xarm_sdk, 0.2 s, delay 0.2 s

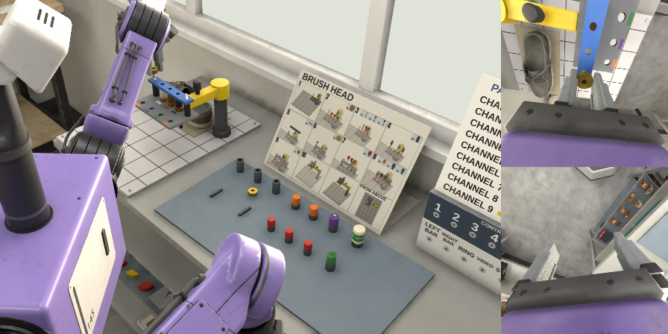R 380 -188 333, 0 0 -100, 0 100 0, 94. L 81 792 278, 0 0 -100, -72 -69 0, 26. Base. Camera 398 -591 1001, -3 79 -61, 100 3 0
right.set_servo_cartesian([379.9, -188.4, 333.5, 180.0, 0.0, -179.9])
right.set_gripper_position(850)
left.set_servo_cartesian([80.8, 792.0, 277.9, -179.8, -0.2, -46.0])
left.set_gripper_position(237)
base.move(0.0, 0.0, 0.0)

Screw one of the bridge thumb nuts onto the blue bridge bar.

right.set_servo_cartesian([379.9, -188.5, 333.4, 180.0, 0.0, -179.9])
left.set_servo_cartesian([81.0, 792.4, 272.4, -179.8, -0.2, -46.0])
left.set_gripper_position(0)
base.move(-0.1, 0.0, 0.0)
